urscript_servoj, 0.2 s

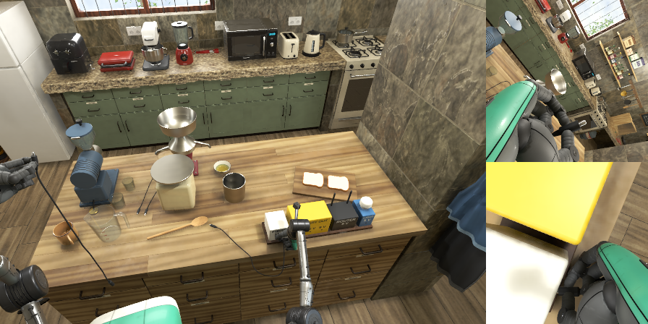R joints 41 55 -4 80 60 -101 99, 540 -465 42, 32 67 -67, -2 -71 -71, 0, tips 15 36 105, 18 57 109, 7 45 62, -10 43 56, -22 41 51. L joints 125 24 -10 76 57 -106 113, 415 196 719, 42 -91 4, -87 -39 28, 1, tips 17 -35 106, 19 -56 108, 6 -46 63, -10 -44 56, -23 -42 51. Torso joints 234. Base. Camera -154 -222 1170, 74 -9 -67, -14 -99 -1
servoj([0.7184, 0.9658, -0.0745, 1.3944, 1.0559, -1.7564, 1.7245]) # right
rq_move(255) # right
set_thumb([0.015, 0.036, 0.105]) # right
set_index([0.018, 0.057, 0.109]) # right
set_middle([0.007, 0.045, 0.062]) # right
set_ring([-0.010, 0.043, 0.056]) # right
set_little([-0.022, 0.041, 0.051]) # right
servoj([2.1779, 0.4184, -0.1708, 1.3349, 0.9958, -1.8439, 1.9727]) # left
rq_move(253) # left
set_thumb([0.017, -0.035, 0.106]) # left
set_index([0.019, -0.056, 0.108]) # left
set_middle([0.006, -0.046, 0.063]) # left
set_ring([-0.010, -0.044, 0.056]) # left
set_little([-0.023, -0.042, 0.051]) # left
set_torso([0.234])
set_base([0.000, 0.000, 0.0000])

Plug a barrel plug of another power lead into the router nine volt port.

servoj([0.7349, 0.9568, -0.0878, 1.3824, 1.0495, -1.7523, 1.7236]) # right
set_thumb([0.021, 0.056, 0.093]) # right
set_index([0.024, 0.035, 0.093]) # right
set_middle([0.007, 0.046, 0.063]) # right
servoj([2.1747, 0.4185, -0.1714, 1.3305, 0.9948, -1.8395, 1.9688]) # left
rq_move(255) # left
set_thumb([0.018, -0.044, 0.101]) # left
set_index([0.020, -0.047, 0.103]) # left
set_base([0.000, 0.000, 0.0003])
